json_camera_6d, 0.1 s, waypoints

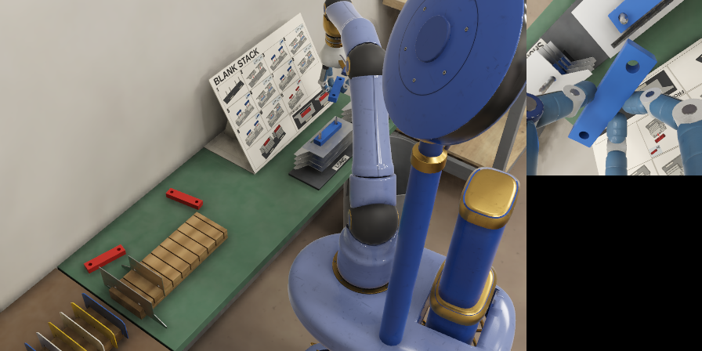R 199 -249 1963, 3 71 70, -96 -18 23, 21, tips 0 -25 147, 10 10 144, -12 10 144. Base. Camera 1379, -1 -72 -70
{"arm": {"position": [0.199, -0.249, 1.963], "rotation": [-0.289, 0.675, -0.679, -0.957, -0.182, 0.227], "gripper": 0.021, "thumb": [0.000, -0.025, 0.147], "index": [0.010, 0.010, 0.144], "middle": [-0.012, 0.010, 0.144]}, "base": [0.000, 0.000, 0.000]}

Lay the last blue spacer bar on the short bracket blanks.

{"arm": {"position": [0.262, -0.284, 1.997], "rotation": [-0.465, 0.631, -0.620, -0.884, -0.300, 0.358], "gripper": 0.006, "thumb": [0.000, -0.014, 0.141], "index": [0.005, 0.002, 0.141], "middle": [-0.006, 0.003, 0.140]}, "base": [0.000, 0.000, 0.000]}
